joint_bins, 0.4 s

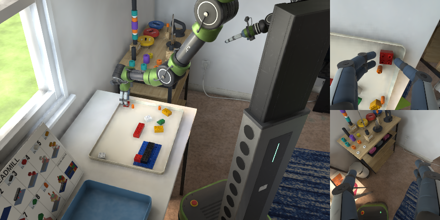R joints 25 -10 127 55 -92 62, 512 -273 328, 72 1 -69, 1 -100 0, 126, tips 0 -75 146, 12 74 147, -12 74 147. L joints 26 22 50 40 -59 101, 577 396 40, -3 2 -100, 80 -60 -3, 40, tips 0 29 146, 12 -28 146, -12 -28 147. Torso joints 795. Base. Camera -812 876 1166, 69 -36 -63, -44 -90 4

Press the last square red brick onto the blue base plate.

128 128 128 128 128 128 255 128 128 128 128 128 128 128 128 128 128 132 117 131 134 122 80 128 128 128 128 128 128 128 128 128 128 128 128 128
